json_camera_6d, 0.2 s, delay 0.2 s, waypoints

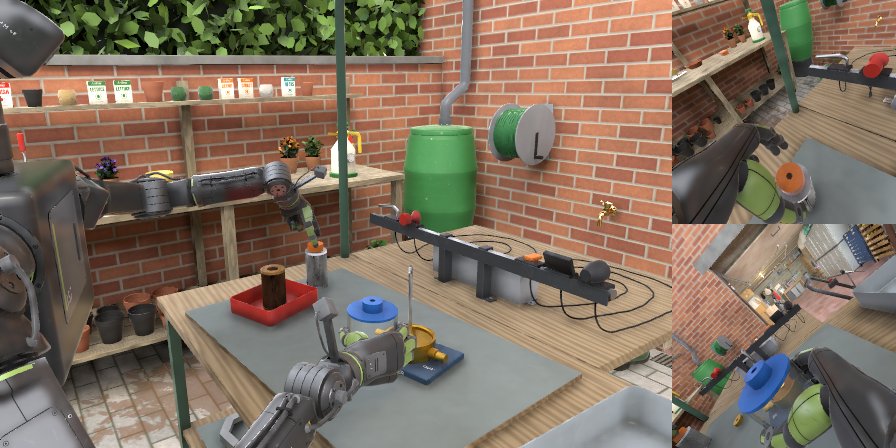R 60 180 876, -8 -9 99, 100 -4 8, 75, tips 16 1 124, 21 92 125, 4 92 125, -13 93 122, -27 91 109. L -57 35 1376, 37 89 26, 4 26 -96, 74, tips 15 -2 125, 24 -91 126, 6 -91 125, -10 -40 66, -22 -39 60. Base. Camera 540, -3 -96 -26
{"right": {"position": [0.060, 0.180, 0.876], "rotation": [-0.038, -0.995, -0.088, 0.996, -0.045, 0.078], "gripper": 0.075, "thumb": [0.016, 0.001, 0.124], "index": [0.021, 0.092, 0.125], "middle": [0.004, 0.092, 0.125], "ring": [-0.013, 0.093, 0.122], "little": [-0.027, 0.091, 0.109]}, "left": {"position": [-0.057, 0.035, 1.376], "rotation": [0.928, -0.367, -0.062, 0.039, 0.262, -0.964], "gripper": 0.074, "thumb": [0.015, -0.002, 0.125], "index": [0.024, -0.091, 0.126], "middle": [0.006, -0.091, 0.125], "ring": [-0.010, -0.040, 0.066], "little": [-0.022, -0.039, 0.060]}, "base": [0.000, 0.000, 0.000]}

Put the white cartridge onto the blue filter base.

{"right": {"position": [0.060, 0.180, 0.876], "rotation": [-0.033, -0.995, -0.089, 0.996, -0.040, 0.075], "gripper": 0.061, "thumb": [0.016, 0.036, 0.121], "index": [0.020, 0.075, 0.125], "middle": [0.004, 0.084, 0.125], "ring": [-0.012, 0.088, 0.122], "little": [-0.027, 0.090, 0.108]}, "left": {"position": [-0.056, 0.065, 1.384], "rotation": [0.927, -0.369, -0.064, 0.040, 0.267, -0.963], "gripper": 0.062, "thumb": [0.015, -0.008, 0.124], "index": [0.024, -0.085, 0.126], "middle": [0.006, -0.083, 0.125], "ring": [-0.010, -0.040, 0.066], "little": [-0.021, -0.040, 0.059]}, "base": [0.000, 0.000, 0.000]}
